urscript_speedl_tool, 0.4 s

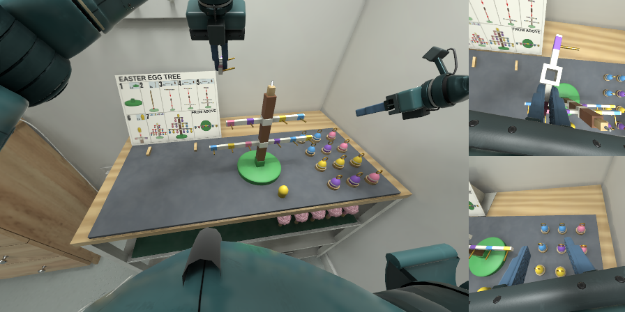R 401 227 429, -30 67 68, 92 0 40, 56. L -35 113 456, 0 91 42, 100 0 0, 9. Base. Camera 1340, 0 70 72, 100 0 0

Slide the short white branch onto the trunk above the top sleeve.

speedl(in_tool([0.000, 0.000, 0.000, 0.00, 0.00, 0.00]), a=5) # right
rq_move(124) # right
speedl(in_tool([-0.007, 0.056, -0.031, -0.30, 0.00, 0.67]), a=5) # left
rq_move(255) # left
set_base([0.000, 0.000, 0.000])
